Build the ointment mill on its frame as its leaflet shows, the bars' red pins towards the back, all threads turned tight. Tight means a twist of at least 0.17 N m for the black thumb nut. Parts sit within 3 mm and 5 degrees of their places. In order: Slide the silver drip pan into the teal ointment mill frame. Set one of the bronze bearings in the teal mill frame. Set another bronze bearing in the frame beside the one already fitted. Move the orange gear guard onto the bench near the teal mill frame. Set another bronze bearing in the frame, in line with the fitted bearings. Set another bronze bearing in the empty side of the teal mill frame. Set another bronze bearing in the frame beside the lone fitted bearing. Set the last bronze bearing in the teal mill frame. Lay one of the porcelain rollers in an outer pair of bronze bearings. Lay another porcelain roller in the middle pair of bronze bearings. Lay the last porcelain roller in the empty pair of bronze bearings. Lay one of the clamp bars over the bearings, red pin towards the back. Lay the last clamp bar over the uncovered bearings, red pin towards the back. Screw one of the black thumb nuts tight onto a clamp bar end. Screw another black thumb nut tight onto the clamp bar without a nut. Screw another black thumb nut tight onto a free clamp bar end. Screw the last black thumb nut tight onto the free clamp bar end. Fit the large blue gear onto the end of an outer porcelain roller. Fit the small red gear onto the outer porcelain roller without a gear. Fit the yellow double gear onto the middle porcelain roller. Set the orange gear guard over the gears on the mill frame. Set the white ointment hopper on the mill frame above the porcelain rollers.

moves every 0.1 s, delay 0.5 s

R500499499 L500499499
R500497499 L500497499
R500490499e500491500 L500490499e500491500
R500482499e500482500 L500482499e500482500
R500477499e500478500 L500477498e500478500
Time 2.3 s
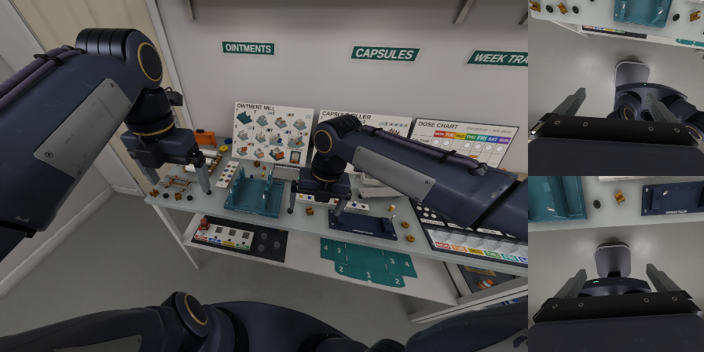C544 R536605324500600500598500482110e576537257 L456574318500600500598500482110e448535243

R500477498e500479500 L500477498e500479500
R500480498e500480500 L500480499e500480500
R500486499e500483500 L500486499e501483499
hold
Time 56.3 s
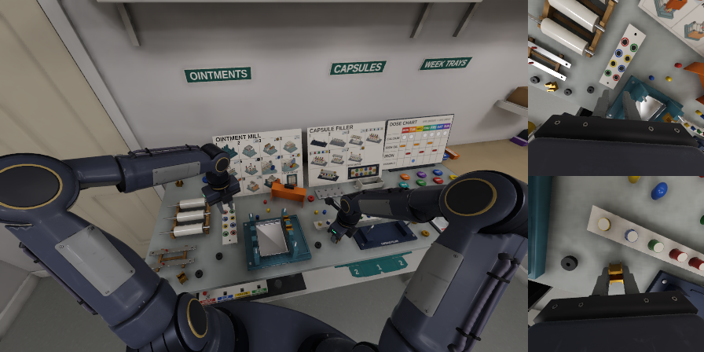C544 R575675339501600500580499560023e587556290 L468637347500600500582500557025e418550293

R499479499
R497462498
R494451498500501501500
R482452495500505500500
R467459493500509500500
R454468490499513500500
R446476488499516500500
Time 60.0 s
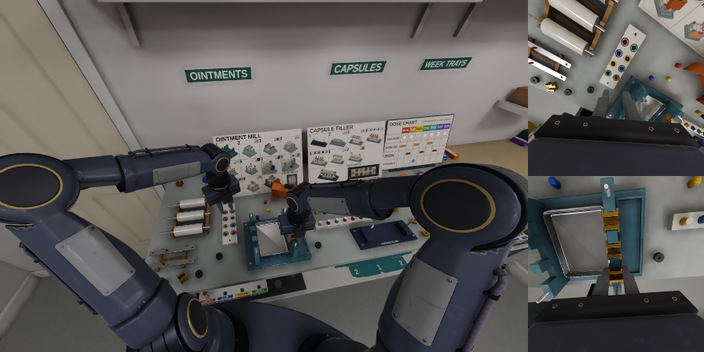C544 R528656329500600500598500518023e565545284 L468637347500600500582500557025e418550293

R500501498
hold
hold
R500499499
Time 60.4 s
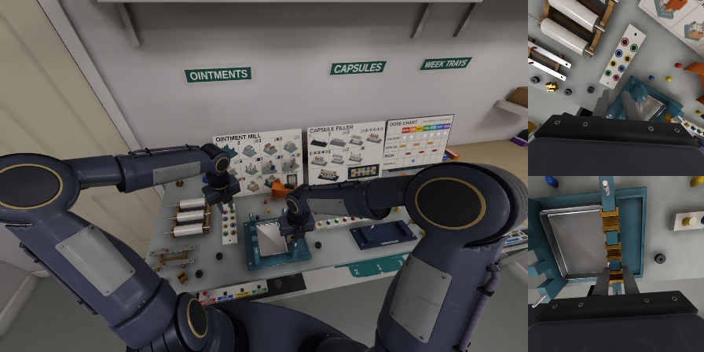C544 R528658329500600500598500518023e564546285 L468637347500600500582500557025e418550293

hold
hold
hold
R501499499500500500510
R501499499500500500507
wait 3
R500500499
hold
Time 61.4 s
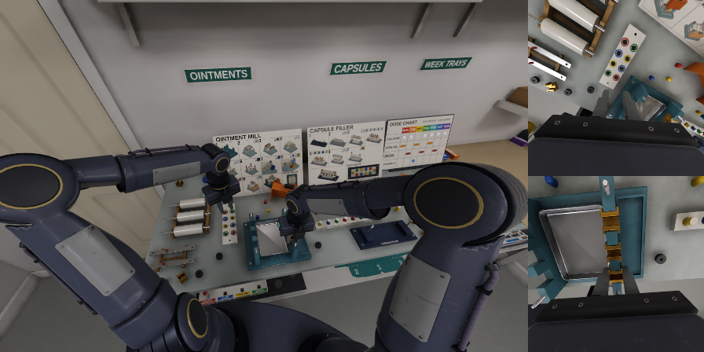C544 R528659329500600499598500518023e564546285 L468637347500600500582500557025e418550293

hold
R501490498 L494501504501498501508
R502479497500501499500 L486503512502495502500
R508469497500503500500 L474506523504491504500
R519464497500507500500 L462509533507488506500
R539472496500513500500 L456510539508486507500
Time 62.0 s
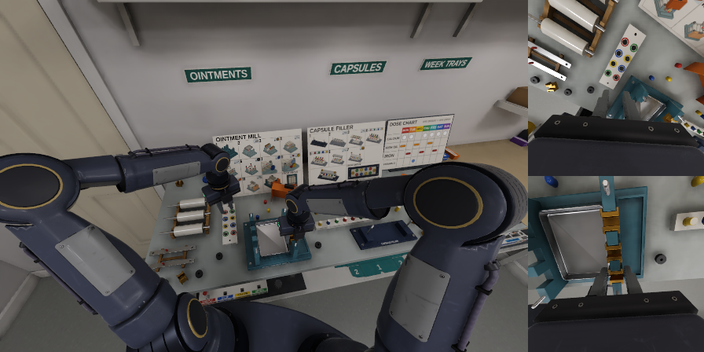C544 R528659329500600500598500518030e564546285 L468637347500600500582500557025e418550293

R555486493500518500500 L455509541507485507500e494513516
R563493493500520500500 L454510541507484508500e494516519
R564493493500520500500 L452510541507484508500e497516521
R563492492500520499500 L453509540506485509500e499517523
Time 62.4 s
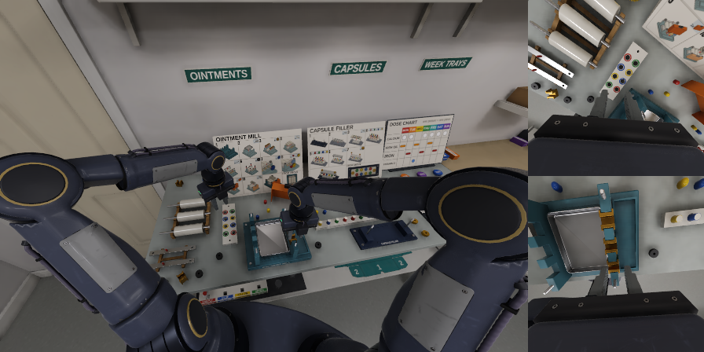C544 R532646328500600500599500512030e569542277 L457640357494600506574500567033e418552295

R563492492500521499500 L452510540506485510500e500520526
R563493493500521500500 L452511540506484510500e502524528
R563493493500520500500 L453510540505484510500
R561493493500520499500 L453510539504485510500
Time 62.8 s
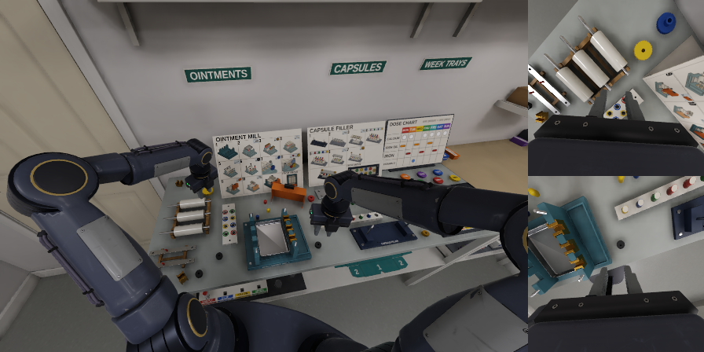C544 R554642326500600500599500487030e577540267 L439644373483598512559500581033e416556300

R556494493500518499500 L454509538504485510500
R541496495500513499500 L455509536503486510500
R525497496500508499500 L459509534502487509500
R513498497500504500500 L467516528502489508500
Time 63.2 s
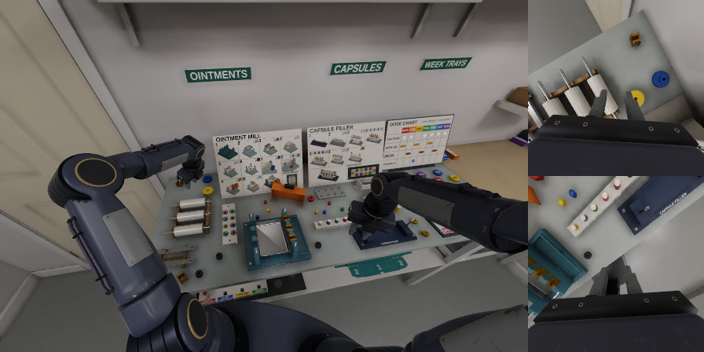C544 R586638323500600500589500454030e584539256 L415649393464593513535500594033e416568315

L476526519502492506500
L486528511501496504500
L495525503
L500515500
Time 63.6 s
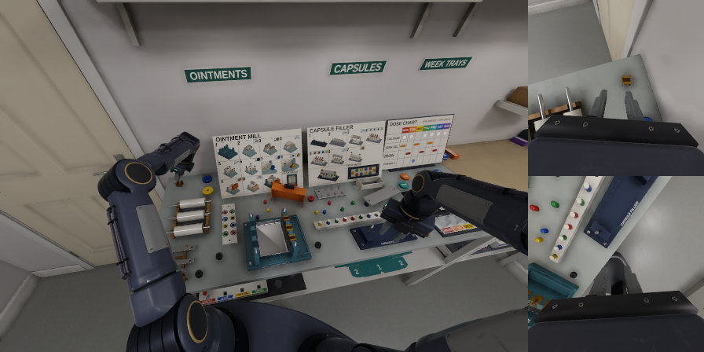C544 R603637321500600500578500437030e586540255 L397653408451587508517501599033e420580325

hold
hold
hold
L501499498
